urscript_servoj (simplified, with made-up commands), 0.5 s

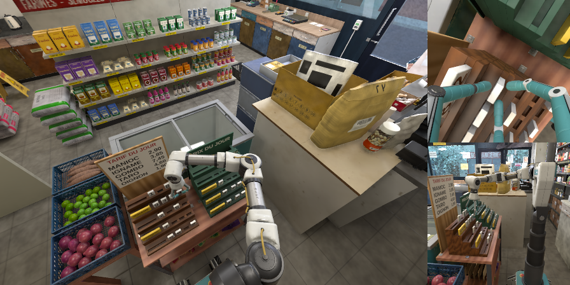R joints 80 38 -85 95 -105 86 57, 547 -103 188, 13 0 -99, -99 0 -13, 28, tips 0 -20 200, 18 11 200, -17 10 199. Torso joints 458. Base. Camera 47 -47 1180, 56 -33 -76, -51 -86 0
servoj([1.3945, 0.6649, -1.4781, 1.6583, -1.8258, 1.4958, 0.9950])
rq_move(214)
set_thumb([0.000, -0.020, 0.200])
set_index([0.018, 0.011, 0.200])
set_middle([-0.017, 0.010, 0.199])
set_torso([0.458])
set_base([0.000, 0.000, 0.0000])

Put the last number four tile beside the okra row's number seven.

servoj([1.3796, 0.6641, -1.4835, 1.6567, -1.8399, 1.4783, 0.9971])
set_middle([-0.018, 0.010, 0.199])
set_base([0.000, 0.000, 0.0001])
